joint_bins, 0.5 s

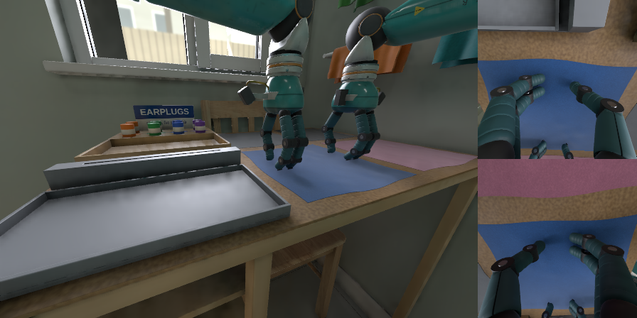R joints 66 98 -37 115 -85 83 38, 446 -382 19, 0 0 -100, -100 0 0, 37, tips 0 -28 146, 12 26 146, -12 26 146. L joints 127 6 -81 63 -84 85 84, 445 -204 20, -1 0 -100, 100 0 -1, 38, tips 0 28 146, 12 -27 146, -12 -27 147. Torso joints 340. Base. Head -19 19. Camera 178 -30 123, 90 -31 -32, -32 -95 0

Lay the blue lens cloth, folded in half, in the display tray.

127 126 127 127 127 128 128 76 128 128 128 128 129 129 128 129 129 127 127 127 125 128 128 126 77 128 128 128 128 128 128 128 128 128 128 128 128 128 128 128
